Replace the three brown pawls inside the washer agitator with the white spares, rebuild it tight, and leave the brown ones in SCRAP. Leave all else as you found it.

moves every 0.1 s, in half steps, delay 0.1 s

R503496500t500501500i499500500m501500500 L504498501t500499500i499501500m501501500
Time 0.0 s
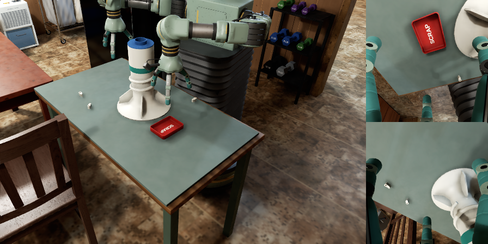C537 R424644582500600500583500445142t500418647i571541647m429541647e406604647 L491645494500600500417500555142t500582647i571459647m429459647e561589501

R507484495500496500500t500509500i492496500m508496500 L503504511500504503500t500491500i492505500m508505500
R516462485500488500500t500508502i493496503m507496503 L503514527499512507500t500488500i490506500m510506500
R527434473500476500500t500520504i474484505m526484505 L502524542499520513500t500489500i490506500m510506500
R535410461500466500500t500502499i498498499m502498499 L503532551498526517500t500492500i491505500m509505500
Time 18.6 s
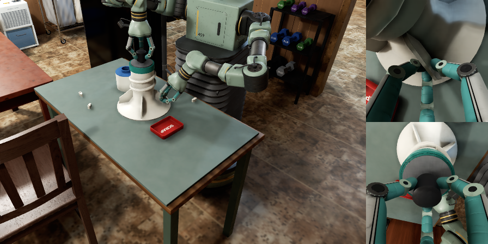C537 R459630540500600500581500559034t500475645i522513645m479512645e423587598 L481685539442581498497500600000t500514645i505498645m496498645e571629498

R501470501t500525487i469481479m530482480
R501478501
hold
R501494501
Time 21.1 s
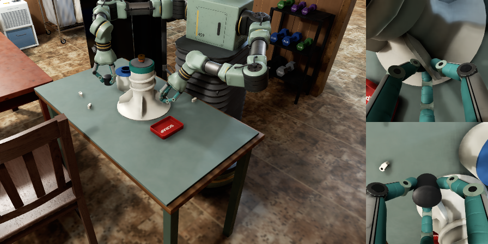C537 R417670550500600500597500524034t500475645i522513646m479512645e409612620 L481685539442582498497500600000t500514645i505498645m496498645e571629498

R490590505
R497564503
R501534501i470480479
R503514500
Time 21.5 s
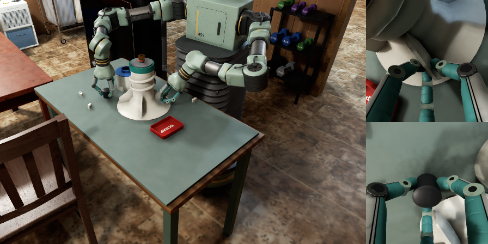C537 R414687551500600500598500519034t500475645i522513646m479512645e410622621 L481685539442582498497500600000t500514645i505498645m496498645e571629498

hold
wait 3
R503498500
hold
hold
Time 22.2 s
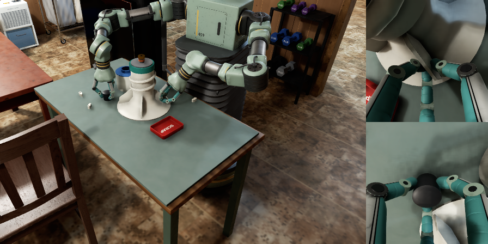C537 R414689551500600500598500519034t500475645i522512646m479513645e410624621 L481685539442582498497500600000t500514645i505498645m496498645e571629498

R503498500t500513495i483489492m516490492
Rt500501500i499500500m500500501
Rt500499500i501501500m499501500
Rt500498500i502501500m498501500
Rt500497500i502501500m497501500
Rt500494500i505503500m494503500
Rt500494500i505503500m494503500
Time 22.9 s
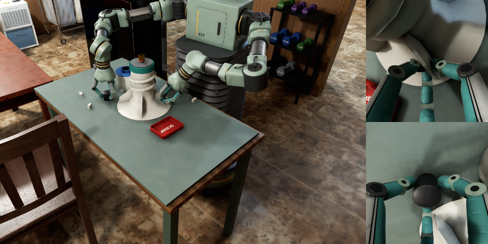C537 R414690551500600500598500519041t500471646i525514646m476514646e410624621 L481685539442582498497500600000t500514645i505498645m496498645e571629498

hold
hold
Rt500500501m499501501
R503486500
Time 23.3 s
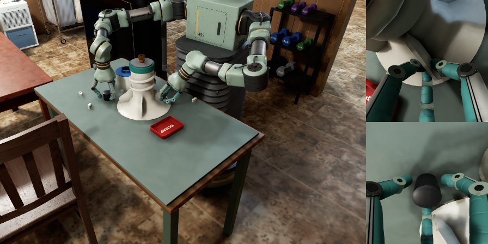C537 R414690551500600500598500519052t500466646i529517646m471517646e410624621 L481685539442582498497500600000t500514645i505498645m496498645e571629498

R503466500
R506434500499506501500t500505500i496498500m504497500
R508404500500516500500t500505500m505497500
R520380496500532500500t500505500
